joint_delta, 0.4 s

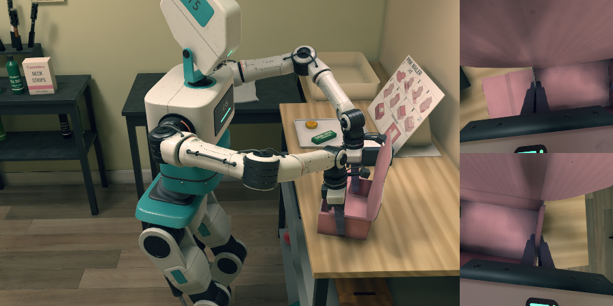R joints 96 23 -109 86 -93 69 -117, 542 -100 31, 18 0 -98, 2 -100 0, 9. L joints 103 19 -121 77 -77 63 -125, 569 120 41, 14 0 -99, 2 -100 0, 2. Torso joints 343. Base. Camera 563 -1318 1031, -25 82 -52, 96 28 -3

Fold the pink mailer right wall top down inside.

R485495498480506493482495 L500502489519475477524498 T499 B500500500
